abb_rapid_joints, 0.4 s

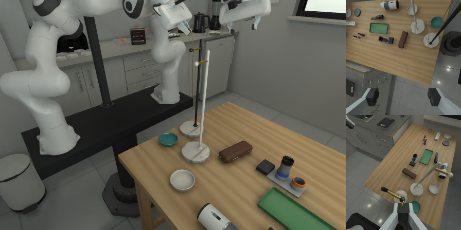R joints -37 -51 69 115 49 44 -4, 453 114 469, 66 29 -70, 41 -91 0, 0. L joints -6 -25 2 123 21 65 85, 543 342 461, 32 -29 -90, -95 -13 -29, 80. Camera 1001 -449 603, -63 56 -54, 67 74 -1
T_ROB_R: MoveAbsJ [-36.5,-51.1,68.8,114.5,49.4,43.8,-3.8], vmax, fine, tool0;
T_ROB_R: g_MoveTo 0.0;
T_ROB_L: MoveAbsJ [-6.1,-24.8,1.8,122.5,20.8,65.4,84.7], vmax, fine, tool0;
T_ROB_L: g_MoveTo 80.0;

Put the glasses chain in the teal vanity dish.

T_ROB_R: MoveAbsJ [-33.4,-48.4,61.5,117.0,45.1,56.3,-6.8], vmax, fine, tool0;
T_ROB_R: g_MoveTo 0.3;
